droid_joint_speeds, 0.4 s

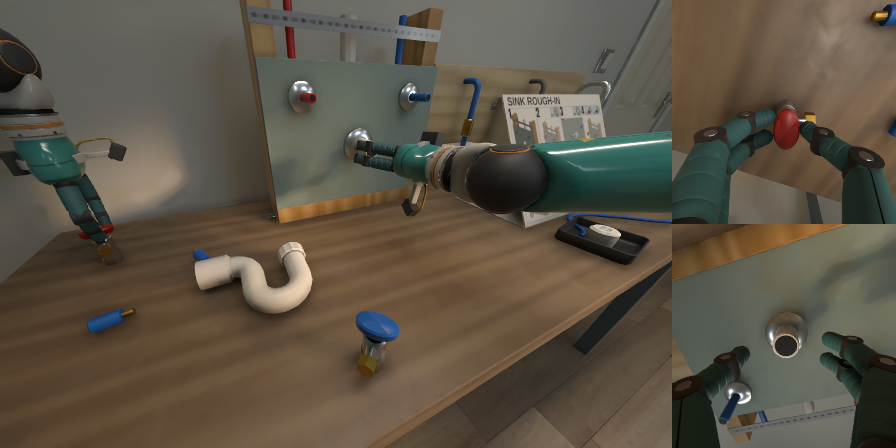R joints 44 59 -57 108 -30 -45 21, 612 -218 162, 98 17 -10, -14 97 21, 72, tips 0 -44 146, 12 46 147, -12 45 147. L joints 89 43 -96 45 -72 72 -133, 613 294 69, 0 1 -100, -86 -50 -1, 25, tips 0 24 146, 12 -17 147, -12 -19 146. Torso joints 485. Base. Head -14 30. Camera 196 -22 266, 84 -21 -50, -24 -97 0

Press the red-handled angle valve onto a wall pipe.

[0.62, 0.56, -0.44, 0.47, 1.87, -0.23, -0.74, 0.36, 0.000, -0.012, -0.001, 0.000, 0.007, 0.000, 0.000, 0.009, 0.000, 0.05, 0.08, 0.02, 0.13, 0.01, -0.02, 0.09, 0.84, 0.000, 0.000, 0.000, 0.000, 0.001, 0.001, 0.000, 0.011, 0.001, -0.002, 0.000, 0.000, 0.000, 0.00, 0.00]
